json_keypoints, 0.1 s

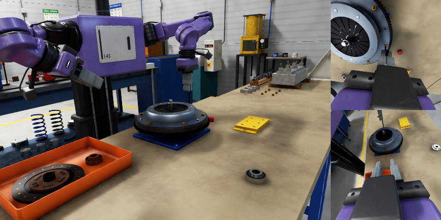R 427 -321 264, -4 85 -53, 100 5 0, 26. L 397 134 166, -1 -1 -100, -9 100 -1, 5. Base. Camera 994 -668 361, -65 71 -28, 75 66 -5
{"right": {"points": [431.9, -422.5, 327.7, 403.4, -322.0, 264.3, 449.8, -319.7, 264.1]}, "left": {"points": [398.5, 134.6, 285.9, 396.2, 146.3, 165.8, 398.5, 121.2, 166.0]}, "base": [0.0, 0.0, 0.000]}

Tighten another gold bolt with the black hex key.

{"right": {"points": [431.9, -422.3, 327.8, 403.4, -321.8, 264.3, 449.8, -319.5, 264.2]}, "left": {"points": [396.5, 132.9, 284.8, 394.5, 142.6, 164.8, 396.4, 122.7, 164.8]}, "base": [-0.1, 0.0, 0.000]}
